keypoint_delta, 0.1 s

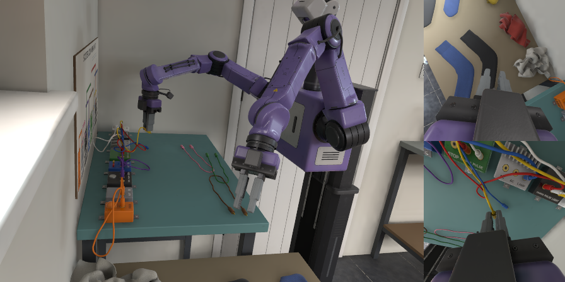R -216 413 1374, -1 100 0, -71 -1 70, 10. L 109 356 678, -20 84 -51, -93 1 38, 20. Base. Camera 1349, 3 31 95, 99 -11 0

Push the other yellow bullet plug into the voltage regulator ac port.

R499488522426485454444485444 L500500500500499501500499501 B500500500
